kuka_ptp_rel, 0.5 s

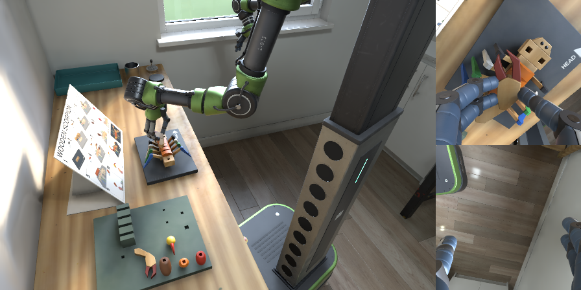R joints 4 51 25 -3 -115 -4, 646 -265 208, 0 0 -100, 100 0 0, 126, tips 0 -75 146, 12 74 147, -12 74 147. L joints 36 5 85 38 -102 74, 434 397 126, 0 1 -100, 28 -96 0, 22, tips 0 20 145, 12 -20 147, -12 -19 146. Torso joints 822. Base. Camera -385 797 851, 57 -49 -66, -63 -78 3

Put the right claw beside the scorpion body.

R: PTP_REL {A1 0.00, A2 -0.19, A3 0.41, A4 -0.01, A5 -0.20, A6 -0.01}
L: PTP_REL {A1 -12.76, A2 9.31, A3 -14.84, A4 -4.26, A5 -2.80, A6 -13.54}
L: GRIP(7.2)
